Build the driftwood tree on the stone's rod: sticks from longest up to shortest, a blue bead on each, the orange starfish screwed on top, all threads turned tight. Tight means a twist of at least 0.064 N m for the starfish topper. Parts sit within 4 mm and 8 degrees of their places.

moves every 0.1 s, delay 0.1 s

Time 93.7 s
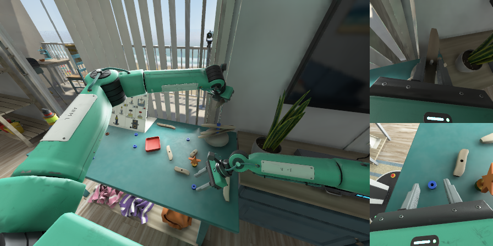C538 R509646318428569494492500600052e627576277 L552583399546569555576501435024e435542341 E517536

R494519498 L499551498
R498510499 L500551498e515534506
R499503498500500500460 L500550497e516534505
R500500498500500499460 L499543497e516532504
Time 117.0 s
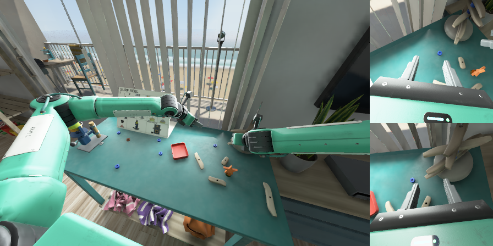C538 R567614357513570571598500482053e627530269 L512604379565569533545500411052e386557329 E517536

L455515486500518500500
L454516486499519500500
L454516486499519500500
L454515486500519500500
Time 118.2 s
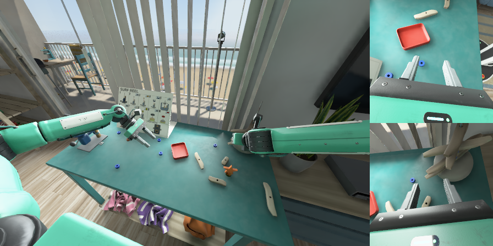C538 R567614358513570571598500482053e628530269 L453623364569569477468501405052e356570301 E517536

L450515487500519501500
L450516486499519501500
L450516486499519501500
L450516487500520501500
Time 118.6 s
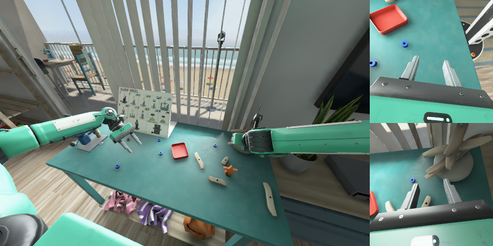C538 R567614358513570571598500481053e628530269 L431630359560569459443501418052e354570297 E517536

L451515488500519501500
L455514488500517501500
L461513489500515501500
L471510492499512501500
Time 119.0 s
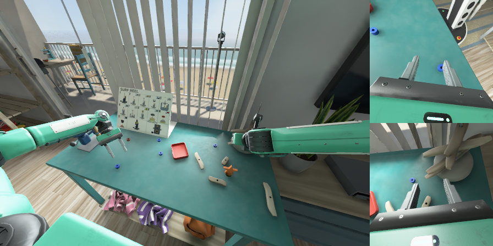C538 R567614358513570571598500481053e628530269 L411636354548569446424502435052e353571295 E517536

L482506495499508501500
L492503497
hold
hold
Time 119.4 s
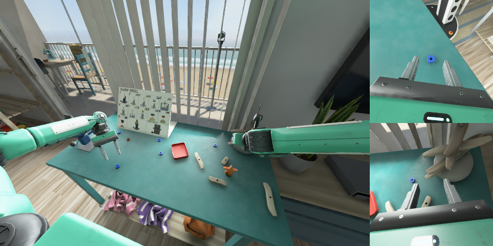C538 R567614358513570571598500481053e628530269 L404638353542569441418500443052e353571295 E517536

hold
hold
hold
L501500499
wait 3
L503505494
L506511489
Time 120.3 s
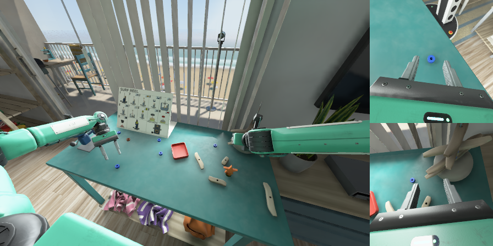C538 R567614358513570571598500481053e628530269 L404638353542569441418500443052e353572296 E517536

L509519484
L510525482
L506524487e512509518
L502517494
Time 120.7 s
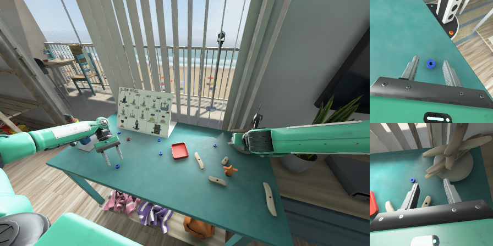C538 R567614358513570571598500481053e628530269 L408647347541569441418500443052e353573295 E517536

L501508499501500501500
hold
hold
L500500498500500500460
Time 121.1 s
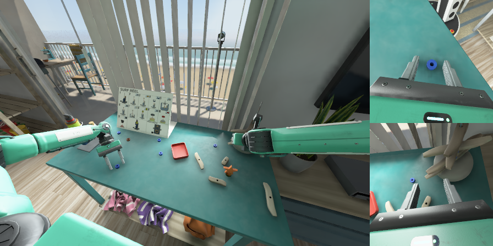C538 R567614358513570570598500481053e628530269 L408650346541570441418500443052e353573295 E517536

L500501498500500500460
L500501498500500500460
L500500499500500500478
hold
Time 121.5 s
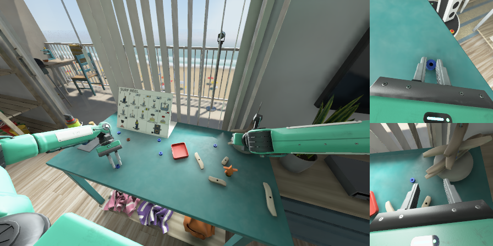C538 R567614358513570571598500481053e628530269 L408650346541570441418500443021e353573295 E517536

hold
L500500498
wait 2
R500500497500498500500 L500494498
R499500494500495500500 L502486499
R497499490500490500500 L510476501500498500500
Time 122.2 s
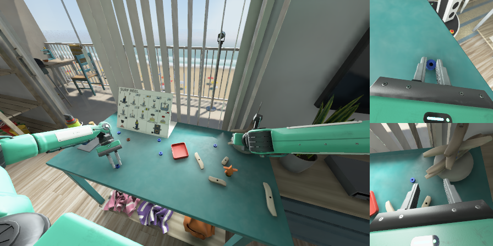C538 R567614357512570571598500483053e628530268 L408649346541570441418500443021e353573295 E517536

R496498487499486500500e512511492 L521469502500496500500
R496497485498484500500e515514489 L534470505500494500500
R495497483498482500500e513510488 L544474508500493500500
R494497483499481500500e513512488 L549478509500492500500
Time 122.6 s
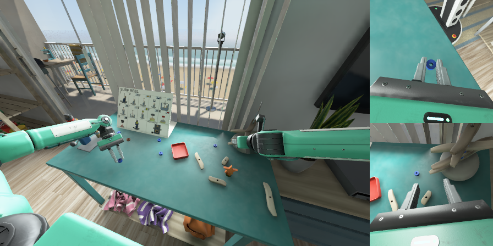C538 R566613353499571571600500502053e634532262 L417638348544570444421500438021e352571294 E517536

R494497483499481500500e511509489 L551479509501491500500
R494498482498481500500e507504491 L551480509500491499500
R495497482498481500500e504502493 L550480509500492499500
R495498482499481500500e504503494 L550481509500492500500
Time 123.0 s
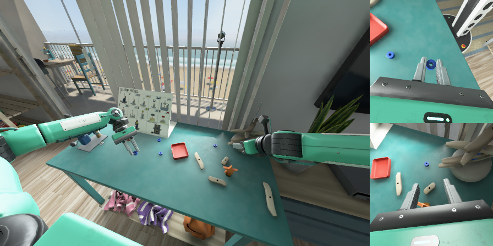C538 R563611347480572566595500530053e641534252 L438628353551570449430500429021e356571301 E517536

R496499483499481499500e505507496 L551480509501491500500
R497500483498481499500e505513498 L551480509501491500500
R497501483498481499500e504512500 L550481509501491500500e533499536
R498502483499481499500 L551480509500491499500e536499537
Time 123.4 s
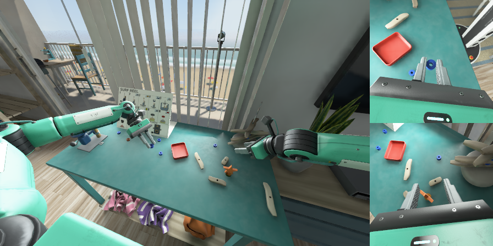C538 R561609340463574556583500555053e646537245 L460619357556570456439500421021e363570310 E517536

R499503484499481499500 L550480510500492499500e536499535
R501504485499481499500 L550481510501492500500e539499535
R502504486499481498500 L551480510501491500500e541498534
R503504487499481498500 L550480509500491500500e543495533
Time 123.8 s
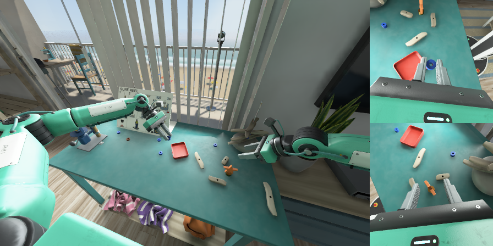C538 R561610333448575541562500579053e649542239 L485609362562570465450500413021e376567322 E517536

R503506486499481498500 L550481509500491500500
R505507487500481498500 L549481510501492500500
R506507488500481498500 L549480510501492499500
R507509489499481498500 L549480509501491499500
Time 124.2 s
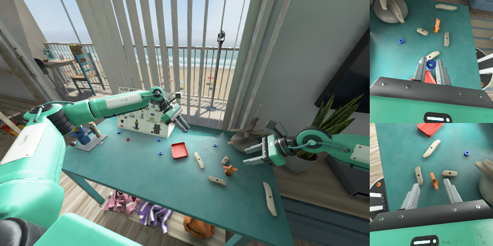C538 R563612328441577524537500593053e651550238 L507600367566570472462500408021e390562332 E517536

R508509490499481498500 L549480509501491500500
R508510490500481498500 L549481509500491500500
R510510491500481498500e493512522 L550480510500491500500e557490520
R511511491500481498500e492510523 L549480510501491500500e557489517
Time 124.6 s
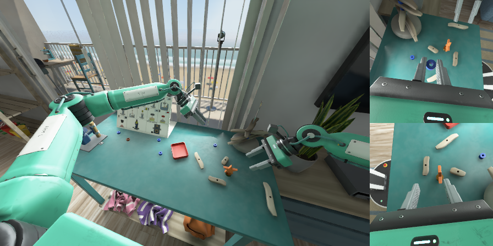C538 R566615325438578508512500599053e651554240 L526593370569570480472499404021e402558337 E517536

R511511491500481498500e491510524 L549480509501491500500e558489514
R510511492500482498500 L548481509501491500500
R511511492500481498500 L548480510501492500500
R511511492500481498500 L548480510501492500500
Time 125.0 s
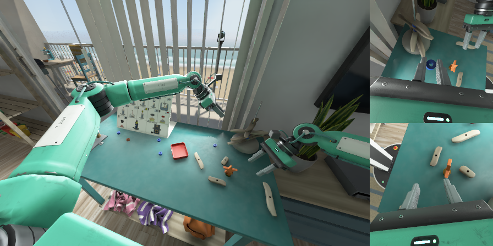C538 R571620322440580491484500599053e650557243 L548584375571570489485500401021e421550341 E517536

R511511492500482498500 L548480510501491499500
R511511492500482498500 L548480509501491499500
R512511492501481498500 L546480509501491500500
R512511492501481498500e487505526 L543481508501492500500
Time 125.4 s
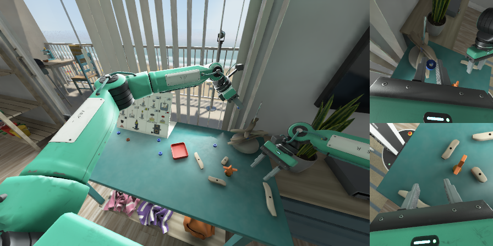C538 R576625319447581475457500590053e648559247 L569576379572570497497500400021e442543341 E517536

R512511492501481498500e486505527 L538483507501493500500
R512510493501481498500 L526489505501494500500
R511511493501481498500 L515493503501496500500
R511511494501482498500 L505496502
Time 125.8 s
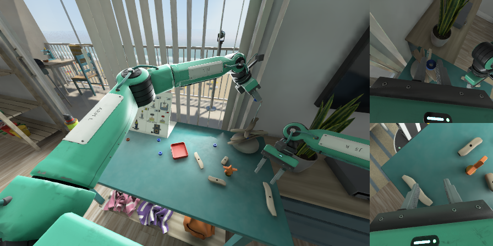C538 R581629316457582462433499574053e646559251 L586568383571570505507500400021e460538338 E517536

R512511493501481498500
R512510493501481498500
R512510494501482499500e486502523
R512510494501483499500e486500523 Le522514498
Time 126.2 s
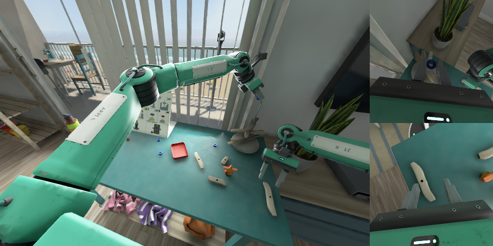C538 R587633313471584454415500553053e644561254 L588568383571570506508500400021e462537337 E517536

R510508495501485499500
R506507496501488499500
R504505497501493499500 L498500498
R502502498501497499500
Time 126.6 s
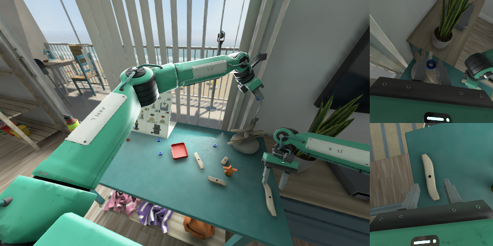C538 R591638312482584450405499532053e643560257 L588568383571570506508500400021e462537337 E517536

hold
hold
hold
L505500500
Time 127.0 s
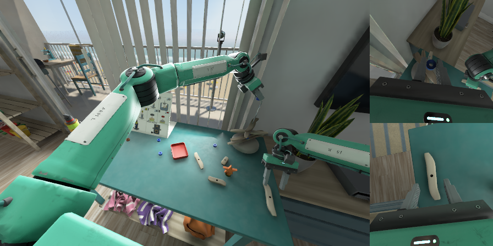C538 R592638311484585450405500530053e643560257 L588568383571570506508500400021e462537337 E517536

L512501501
L513502501
R499500499 L510502499
L504502498
